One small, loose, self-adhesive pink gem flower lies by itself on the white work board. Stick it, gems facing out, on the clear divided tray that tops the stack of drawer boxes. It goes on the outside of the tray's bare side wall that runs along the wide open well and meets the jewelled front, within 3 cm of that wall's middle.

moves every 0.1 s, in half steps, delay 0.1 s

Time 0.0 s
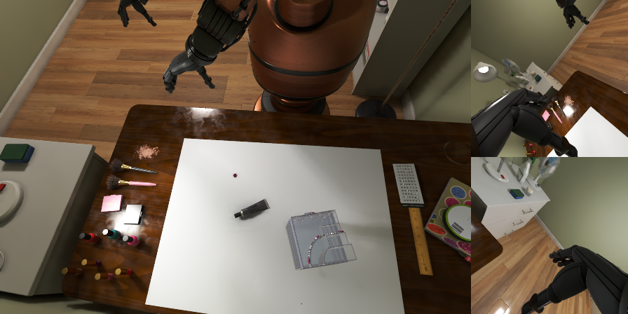C561 R406625444500600501401500512081t513490603i518589604m503590605r489590602e482525463 L459613365500600500599500487081t513510603i518411604m503411605r489410602e534509354

hold
Lm500501500
Li498500500m500516499r500509501
Li496500500m500537488r500536496
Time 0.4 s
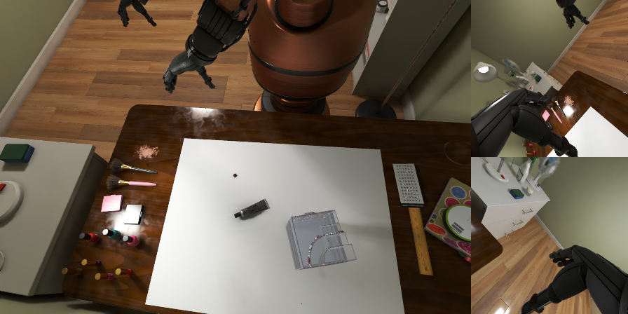C561 R406625444500600501401500512081t513490603i518589604m503590605r489590602e482525463 L459613364500600500599500487081t513510603i518411604m503411605r489410602e534509354

Li496500500m501547468r502554473
Li497500500m502536463r502545457
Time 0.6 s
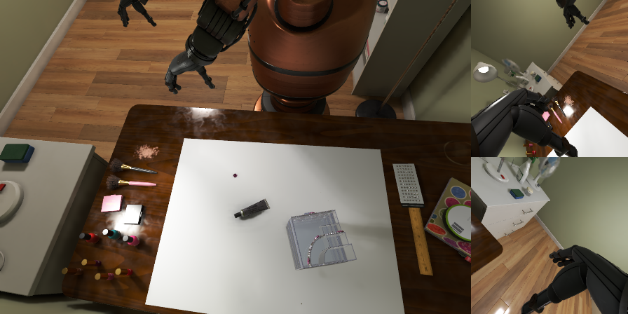C561 R406625444500600501401500512081t513490603i518589604m503590605r489590602e482525463 L459613364500600500599500487073t513510603i515411604m503438600r489433602e534509354

Lm501516473r502521462
Lm501504488r501504480
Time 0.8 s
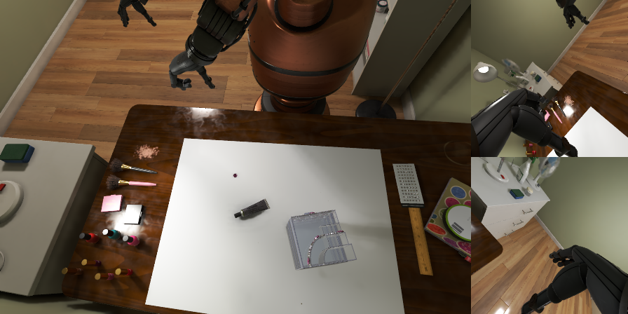C561 R406625444500600501401500512081t513490603i518589604m503590605r489590602e482525463 L459613364500600500599500487061t513510603i513411604m505461573r491466570e534509354

Lm500502494
Lm500501496r500500496
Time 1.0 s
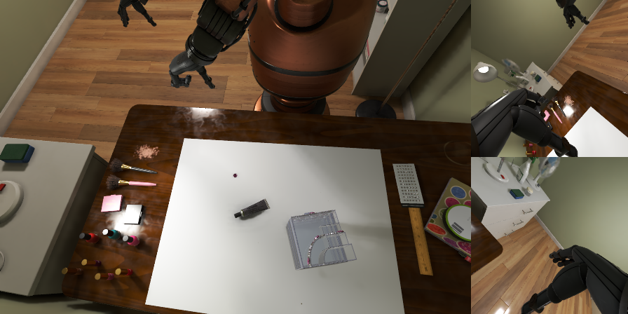C561 R406625444500600501401500512081t513490603i518589604m503590605r489590602e482525463 L459613364500600500599500487061t513511603i513411604m505463566r492467560e534509354

Lm500500497r500499496
L501496495497500499500
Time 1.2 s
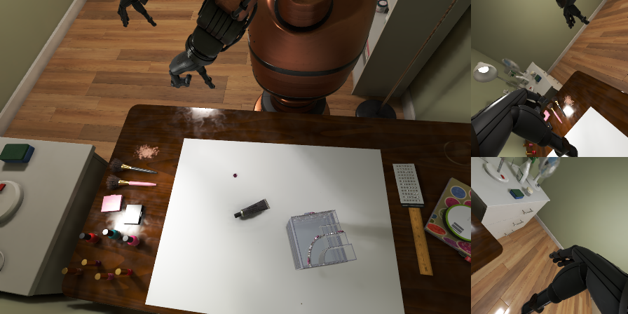C561 R406625444500600501401500512081t513490603i518589604m503590605r489590602e482525463 L459613364500600500599500487060t513511603i513411604m505464563r492467558e534509354

L502494487496498500500
L501490481493496499500
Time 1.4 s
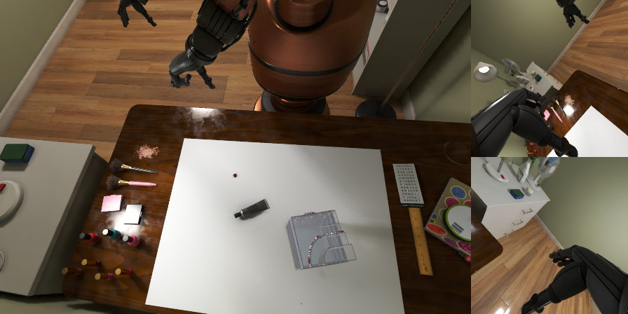C561 R406625444500600501401500512081t513490603i518589604m503590605r489590602e482525463 L459612364500600498599500487061t513511603i513411604m505463563r492466556e534508354

L503486473490494499500
L503484466486494499500
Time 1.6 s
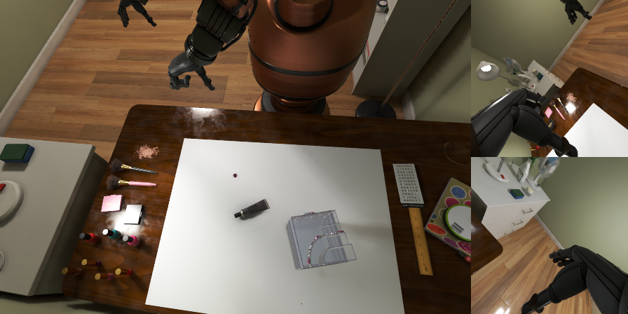C561 R406625444500600501401500512081t513490603i518589604m503590605r489590602e482525463 L460611361500600495599499489061t513511603i513411604m505463563r492466555e534507356

L503482461483494498500
L506480458481494495500
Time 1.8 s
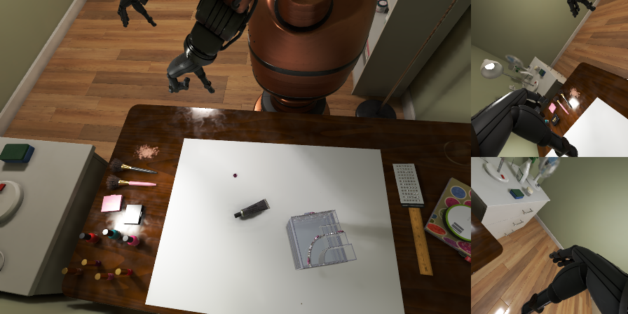C561 R406625444500600501401500512081t513490603i518589604m503590605r489590602e482525463 L460609357501599490600498491061t513511603i513411604m505463563r492466555e534505358

L508478454480492493500
L507480452477492492500
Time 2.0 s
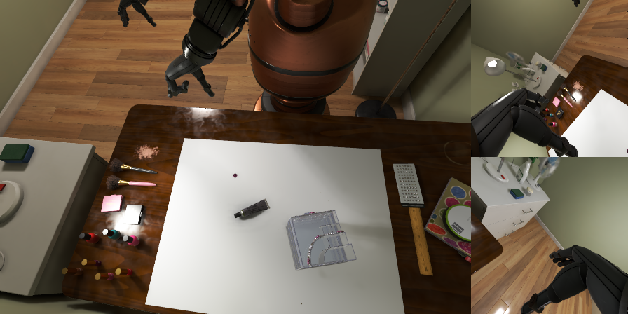C561 R406625444500600501401500512081t513490603i518589604m503590605r489590602e482525463 L461607351503598482600495494061t513511603i513411604m505463563r492466555e532502363

L508482454476492491500
L508486454477494488500
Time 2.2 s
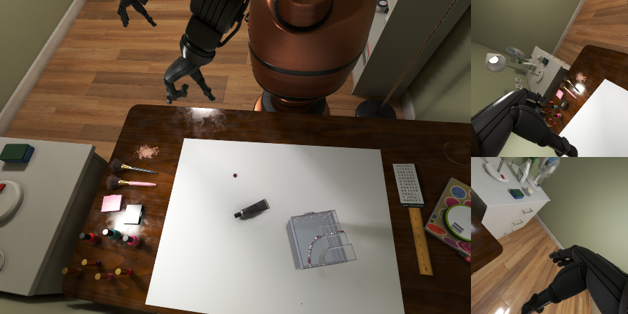C561 R406625444500600501401500512081t513490603i518589604m503590605r489590602e482525463 L462605346507596474600492497061t513511603i513411604m505463563r492466555e530499367

L511494455478494485500
L511502459478494482500
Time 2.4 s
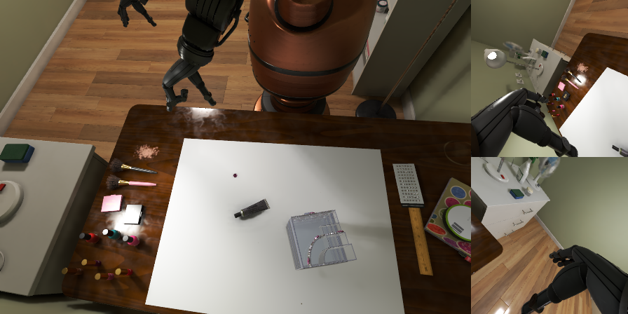C561 R406625444500600501401500512081t513490603i518589604m503590605r489590602e482525463 L463604341513593466599487501061t513511603i513411604m505463563r492466555e525496373

L512512461480494481500
L514526464483496478500
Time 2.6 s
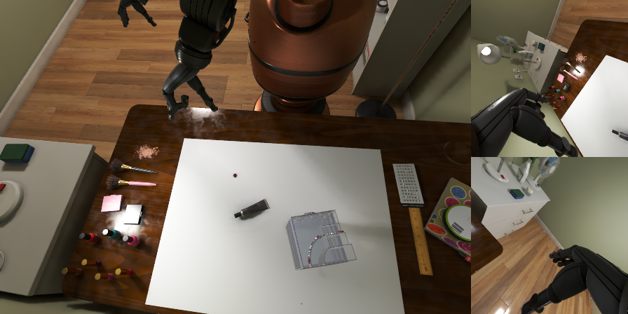C561 R406625444500600501401500512081t513490603i518589604m503590605r489590602e482525463 L464604336520589459598480504061t513511603i513411604m505463563r492466555e519495377

L517540469486496476500
L522554474491496475500
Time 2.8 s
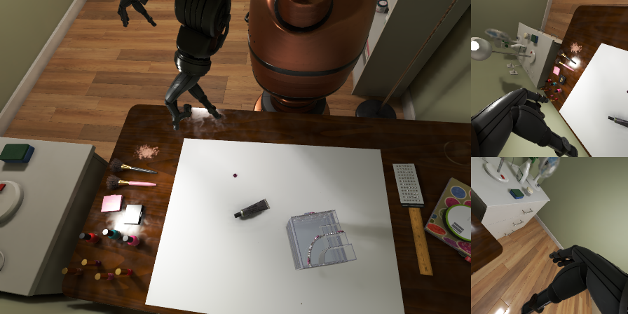C561 R406625444500600501401500512081t513490603i518589604m503590605r489590602e482525463 L466608332528584454596472507061t513511603i513411604m505463563r492466555e510496380

L528570480495496475500
L533582486500494475500
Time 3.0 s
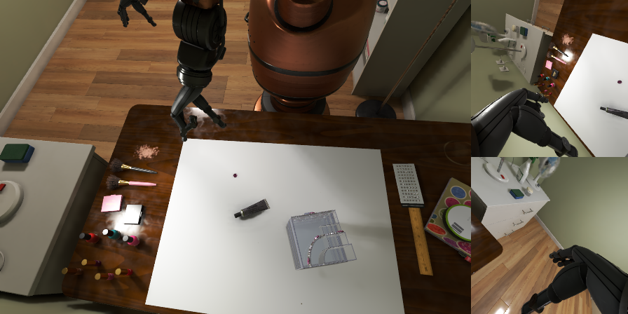C561 R406625444500600501401500512081t513490603i518589604m503590605r489590602e482525463 L469615329537580452592463510061t513511603i513411604m505463563r492466555e500499381

L539592492503492477500
L542598497504492484500
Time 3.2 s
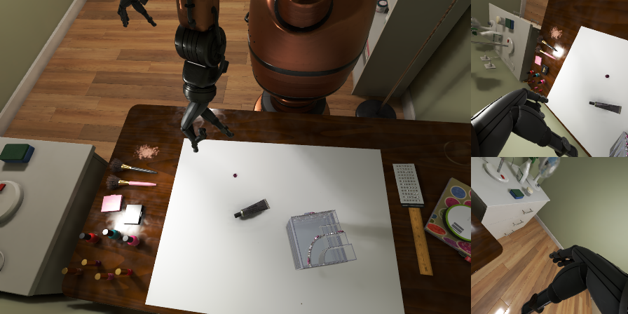C561 R406625444500600501401500512081t513490603i518589604m503590605r489590602e482525463 L473624328546576454588454512061t513511603i513411604m505463563r492466555e490505379

L543600503507490492500
L541598507506484499500
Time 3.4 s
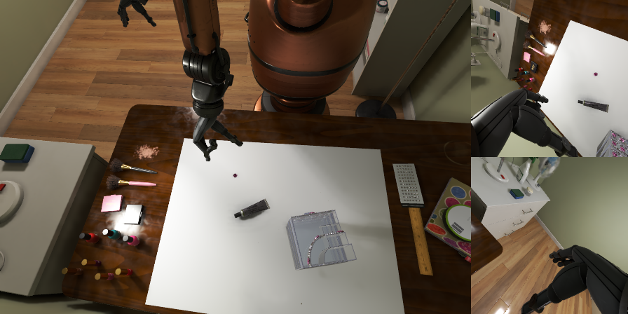C561 R406625444500600501401500512081t513490603i518589604m503590605r489590602e482525463 L478636328551574457585449514061t513511603i513411604m505463563r492466555e483513375

L531594510507480508500
L522586515504478516500
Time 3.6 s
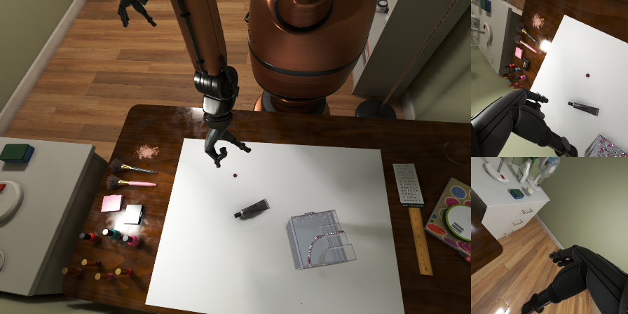C561 R406625444500600501401500512081t513490603i518589604m503590605r489590602e482525463 L482647329554575462584449519061t513511603i513411604m505463563r492466555e479522368

L514576517504476523500
L508566518504474528500
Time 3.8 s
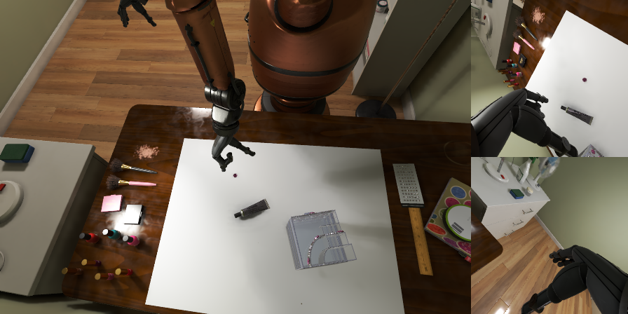C561 R406625444500600501401500512081t513490603i518589604m503590605r489590602e482525463 L484657331552580469585455526061t513511603i513411604m505463563r492466555e479530361

L504558519503472530500
L499550519503472533500e533554444
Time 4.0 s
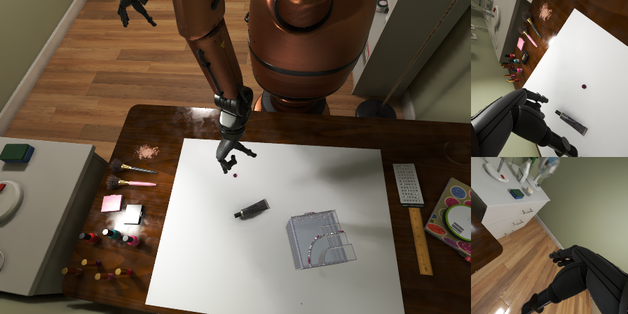C561 R406625444500600501401500512081t513490603i518589604m503590605r489590602e482525463 L485664333546585475587463534061t513511603i513411604m505463563r492466555e481536354

L496542516504472532500e541552447
L495532515503472530500e542544453
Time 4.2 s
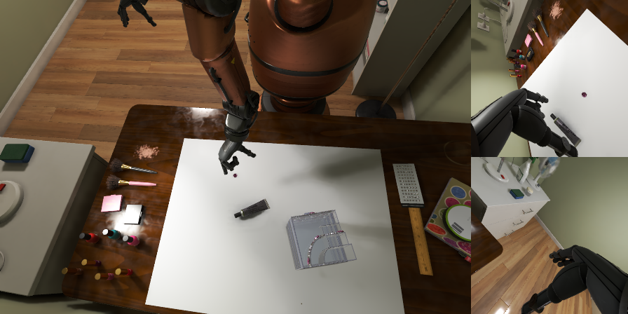C561 R406625444500600501401500512081t513490603i518589604m503590605r489590602e482525463 L484670336537591481586474543061t513511603i513411604m505463563r492466555e484543348

L493524511502472529500e542542460
L493518508503474526500e540536466
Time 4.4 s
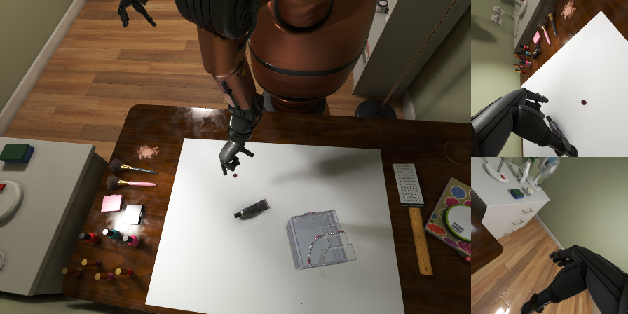C561 R406625444500600501401500512081t513490603i518589604m503590605r489590602e482525463 L483673337529595486583482553061t513511603i513411604m505463563r492466555e488548343

L491512505502478524500e537532472
L493508504501480522500e533526477
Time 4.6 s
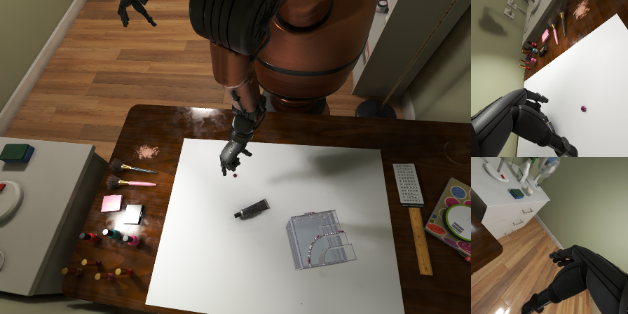C561 R406625444500600501401500512081t513490603i518589604m503590605r489590602e482525463 L482675338521597490579489560061t513511603i513411604m505463563r492466555e493552339

L496506500502482520500e529520481
L496504500502486515500
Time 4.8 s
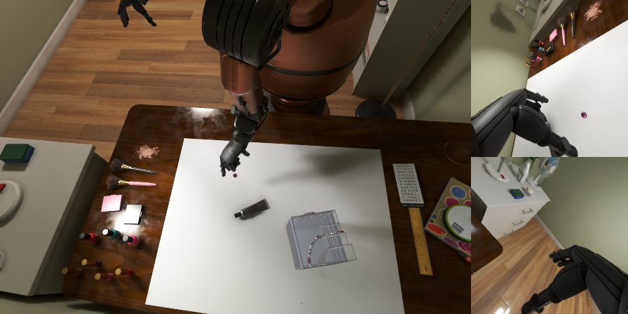C561 R406625444500600501401500512081t513490603i518589604m503590605r489590602e482525463 L481676338514599492575495566061t513511603i513411604m505463563r492466555e496555337

L497502499499490510500e519514489
L498500501499494505500
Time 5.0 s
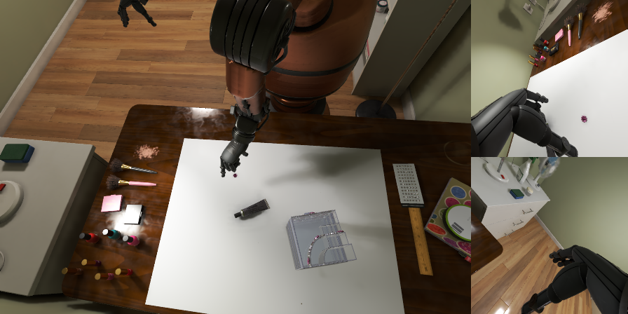C561 R406625444500600501401500512081t513490603i518589604m503590605r489590602e482525463 L480676338509599492572499570061t513511603i513411604m505463563r492466555e498557335

hold
hold
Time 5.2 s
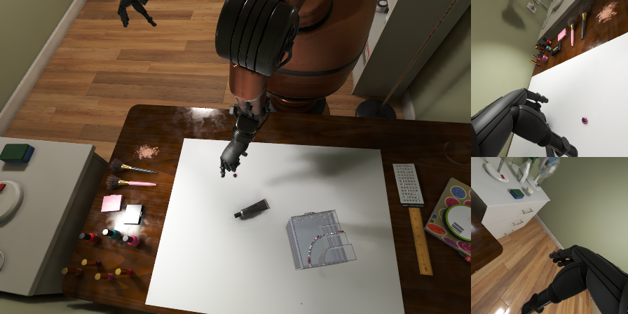C561 R406625444500600501401500512081t513490603i518589604m503590605r489590602e482525463 L480676338508599492570500571061t513511603i513411604m505463563r492466555e500558335

L501508502t500497501i500503501
L499516503t500491500i499510499
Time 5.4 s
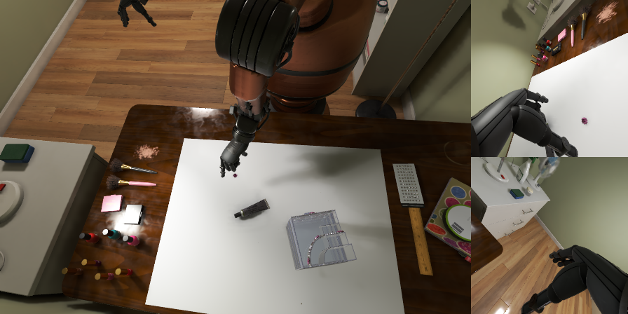C561 R406625444500600501401500512081t513490603i518589604m503590605r489590602e482525463 L480676338508599492570500571061t513511603i513411604m505463563r492466555e500558335

L499520503t500489496i500511496
L498520501500498500500t500488492i500513488
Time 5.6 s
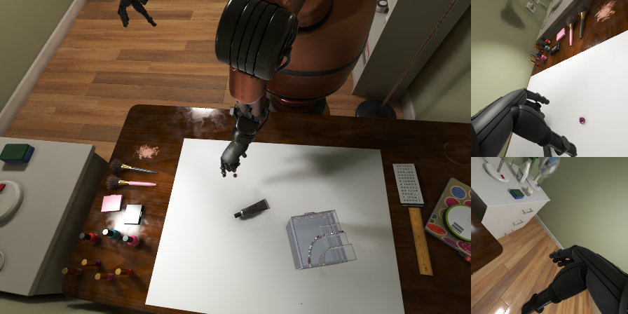C561 R406625444500600501401500512081t513490603i518589604m503590605r489590602e482525463 L480679339508599492570500571051t513505604i512419605m505463563r492466555e500560334

L498522504t500488487i500511488
L498522504t500489490i500510492
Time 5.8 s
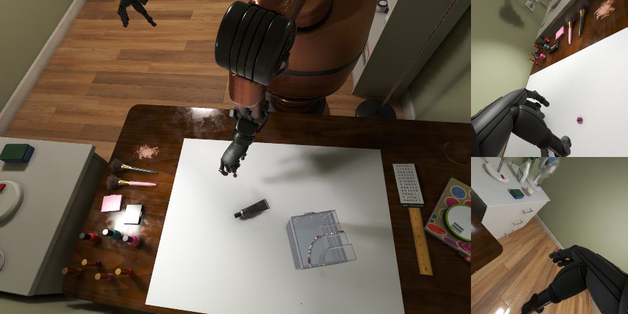C561 R406625444500600501401500512081t513490603i518589604m503590605r489590602e482525463 L480681339508599492570500572039t513497599i513427597m505463563r492466555e499562334

L499522503t501489494i501510497
L499520503t501490497i501509499
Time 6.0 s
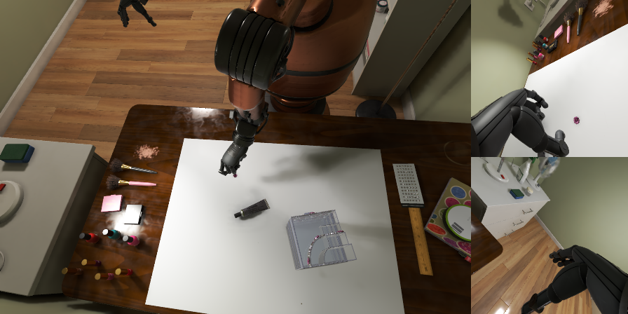C561 R406625444500600501401500512081t513490603i518589604m503590605r489590602e482525463 L479684339508599492570500572029t513490592i513433592m505463563r492466555e499565334

L498520504t500497499i501505499
L498518504t500491498i502511496m500500498r500500498
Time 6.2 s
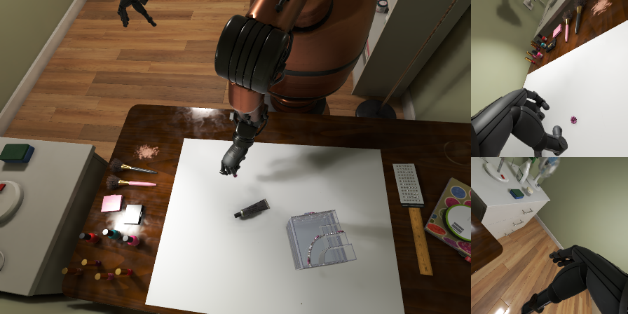C561 R406625444500600501401500512081t513490603i518589604m503590605r489590602e482525463 L479686339508599492570500572020t514484591i514439592m505463563r492466555e498567335

L499516503t500499500i500501500m500500499r500501500
L498514501m500500501r500500501
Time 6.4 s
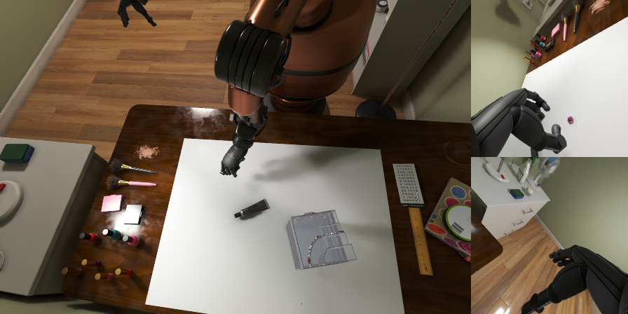C561 R406625444500600501401500512081t513490603i518589604m503590605r489590602e482525463 L479688340508599492570500572015t513481590i515444590m505463562r492466554e498570335

L499512503t500501500i499497501m500500501r500500501
L499510503t500499500i500499500
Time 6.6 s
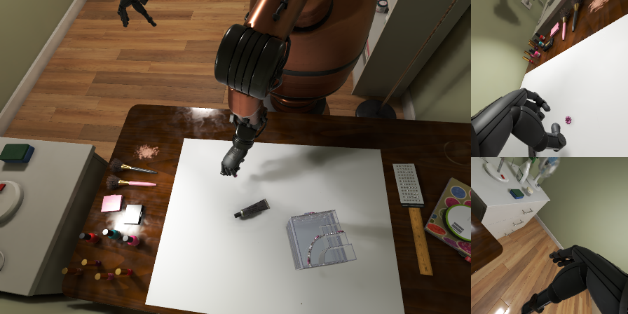C561 R406625444500600501401500512081t513490603i518589604m503590605r489590602e482525463 L479690340508599492570500572016t514482590i514442591m505463562r492466555e498571335

L500506500
hold
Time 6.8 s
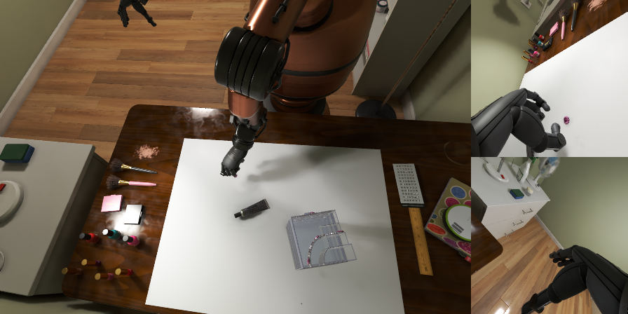C561 R406625444500600501401500512081t513490603i518589604m503590605r489590602e482525463 L479691340508599492570500572016t514481590i514441591m505463562r492466555e497572335

hold
hold
L501512502
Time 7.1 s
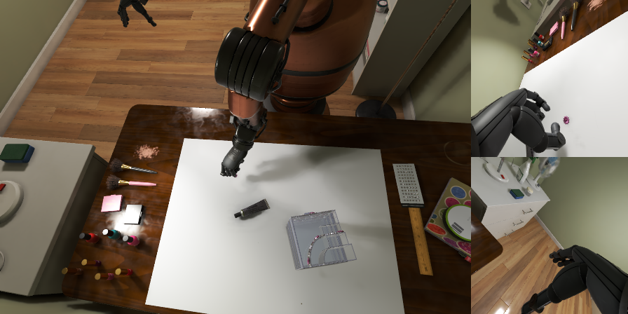C561 R406625444500600501401500512081t513490603i518589604m503590605r489590602e482525463 L479691340508599492570500572015t514480590i514441591m505463562r492466555e497573335

L501524502
L501530502
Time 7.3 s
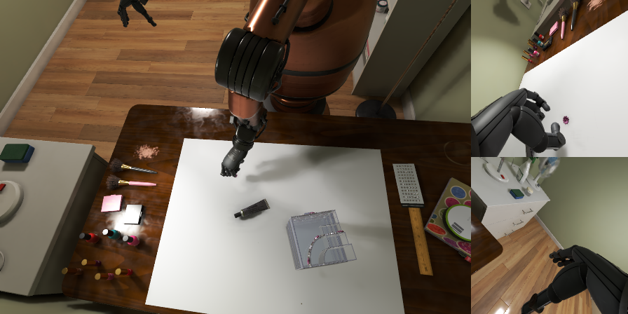C561 R406625444500600501401500512081t513490603i518589604m503590605r489590602e482525463 L479692340508599492570500572015t514480590i514441591m505463562r492466555e497574335

L503530501
L502526499
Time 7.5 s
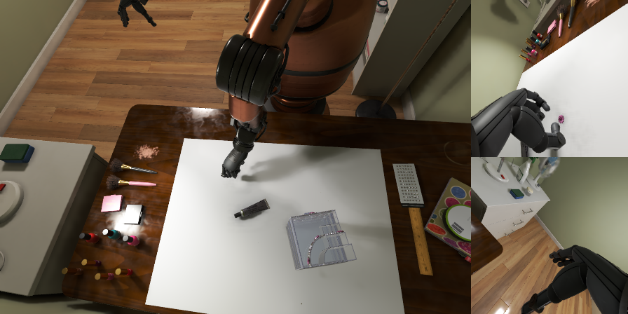C561 R406625444500600501401500512081t513490603i518589604m503590605r489590602e482525463 L479695341508599492570500572015t514480590i514441591m505463562r492466555e497577336

L500520500
L501516502
